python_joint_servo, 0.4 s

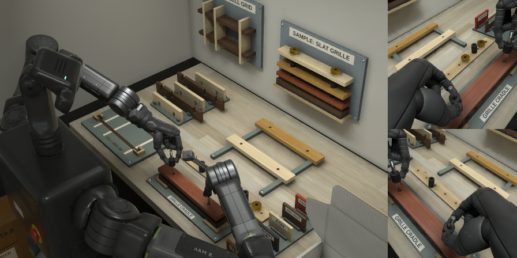R joints 63 56 -68 128 65 -55 54, 382 -82 956, -17 38 -91, 90 43 1, 5, tips 15 32 124, 16 60 125, 7 45 62, -10 42 56, -22 42 51. L joints 105 58 -117 130 62 -32 70, 378 92 956, -16 -39 -91, -91 42 -2, 5, tips 15 -33 124, 16 -62 125, 6 -45 63, -10 -43 56, -22 -42 51. Torso joints 299. Base. Camera -303 -999 2040, 46 65 -61, 79 -61 -6
right.servo_j([1.104, 0.982, -1.185, 2.243, 1.126, -0.963, 0.942])
right.gripper.move(0.005)
right.move_thumb(0.015, 0.032, 0.124)
right.move_index(0.016, 0.060, 0.125)
right.move_middle(0.007, 0.045, 0.062)
right.move_ring(-0.010, 0.042, 0.056)
right.move_little(-0.022, 0.042, 0.051)
left.servo_j([1.839, 1.007, -2.045, 2.264, 1.082, -0.567, 1.216])
left.gripper.move(0.005)
left.move_thumb(0.015, -0.033, 0.124)
left.move_index(0.016, -0.062, 0.125)
left.move_middle(0.006, -0.045, 0.063)
left.move_ring(-0.010, -0.043, 0.056)
left.move_little(-0.022, -0.042, 0.051)
torso.move(0.299)
base.move(0.000, 0.000, 0.000)

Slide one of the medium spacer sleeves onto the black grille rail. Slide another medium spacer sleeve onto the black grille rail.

right.servo_j([1.025, 0.977, -1.221, 2.214, 1.037, -0.895, 0.930])
right.gripper.move(0.000)
right.move_thumb(0.017, 0.045, 0.120)
right.move_index(0.018, 0.046, 0.120)
right.move_ring(-0.010, 0.042, 0.057)
right.move_little(-0.021, 0.041, 0.051)
left.servo_j([1.737, 0.989, -2.065, 2.235, 0.916, -0.526, 1.296])
left.gripper.move(0.000)
left.move_thumb(0.016, -0.047, 0.119)
left.move_index(0.018, -0.048, 0.120)
left.move_middle(0.006, -0.045, 0.062)
left.move_ring(-0.010, -0.044, 0.055)
left.move_little(-0.021, -0.042, 0.051)
